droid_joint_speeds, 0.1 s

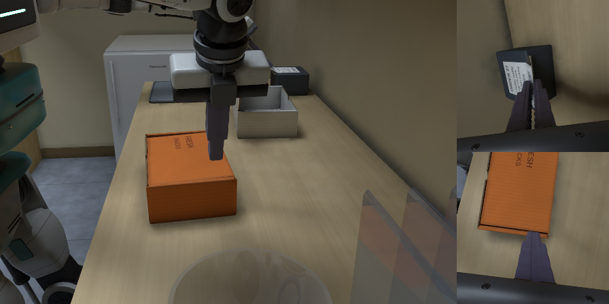R joints 114 42 -120 89 -54 68 -64, 501 -172 133, -4 34 -94, 99 15 1, 0. L joints 81 60 -90 43 -70 38 -114, 681 618 92, 71 4 -70, -70 -4 -71, 5. Torso joints 368. Base. Camera 503 -768 401, 3 91 -41, 100 -3 0

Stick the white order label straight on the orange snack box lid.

[0.01, 0.02, 0.00, 0.02, 0.00, 0.00, 0.01, 1.00, 0.04, 0.03, -0.02, 0.06, -0.04, 0.01, 0.06, 1.00, -0.001, 0.000, 0.000, 0.00]
